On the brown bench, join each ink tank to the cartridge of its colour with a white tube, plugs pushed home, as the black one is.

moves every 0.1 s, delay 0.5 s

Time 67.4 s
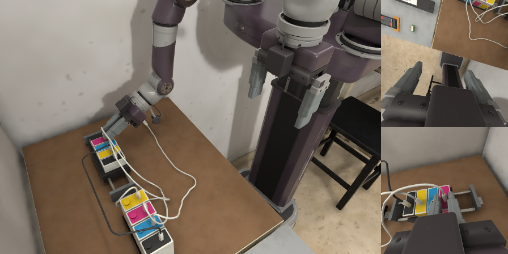C543 R435643393428551454447501585017e493547429 L540575342500600500438500578094e574464369

hold
R504498503
R509495505
R517489510
R523485514501500499500
R523488515508497496500
R520494514516494491500
R516500513521491488500
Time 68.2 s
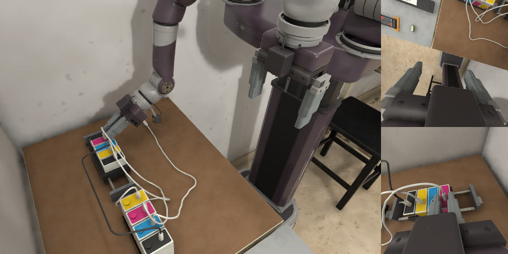C543 R437642394428552454447501585017e493545430 L540575342500600500438500579094e574464369

R515503512522489486500
R514504511522488484500
R515505512522488483503
R516505513521487482500
R516505513519486482500
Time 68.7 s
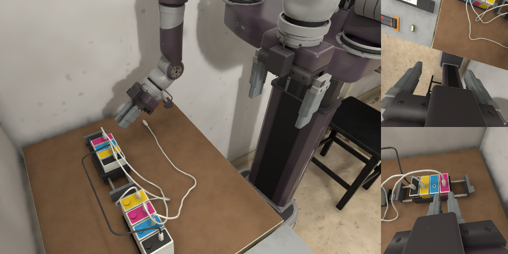C543 R447638401438567460440491579017e495531431 L540575342500600500438500578094e574464369

R514504512516487484500
R512504510513490486500e477492486 Le501500500
R510504509512491487500e468491479 Le500502500
R511505511515488488500e475496480 Le501501500
R512505512518484489500
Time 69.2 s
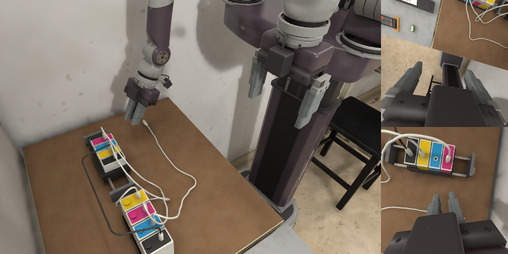C543 R455641406469593479420486558020e492521430 L540575342500600500438500579094e574464369

R511505513520481492500
R510505512520479495500
R507505511520479498500
R506505510520478500500
R504505509519477501500
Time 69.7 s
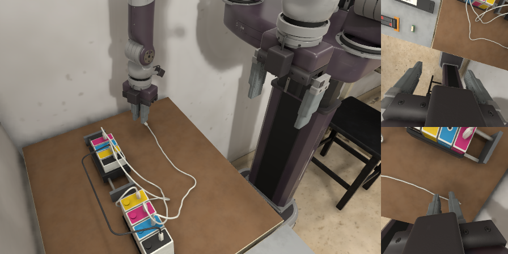C543 R461644412494600501407494536020e481519422 L539575342500600500438500579094e575464369

R503505508519477502500
R503506508518477503500
R502506507518477503500
R501507506518478503500
R501509505517479503500
